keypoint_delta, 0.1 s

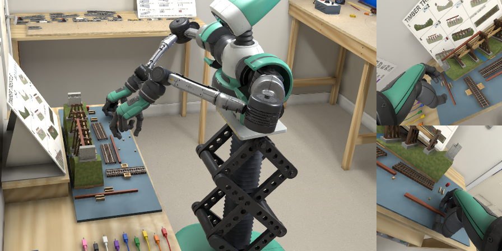R -252 966 1926, -9 99 -8, -96 -10 -24, 10, tips 18 29 106, 18 64 108, 7 44 74, -10 40 66, -21 39 59. L -148 778 1443, 0 100 1, 96 0 29, 38, tips 15 -20 124, 24 -73 125, 6 -73 125, -10 -40 66, -21 -39 59. Base. Camera 981, 3 46 89, 100 -6 0

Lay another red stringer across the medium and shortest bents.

R500503500504501501495500499t500500500i500500500m500500500r500500500l500500500 L500500500504500501496501499t500500500i500500500r500500500l501500500 B500500500
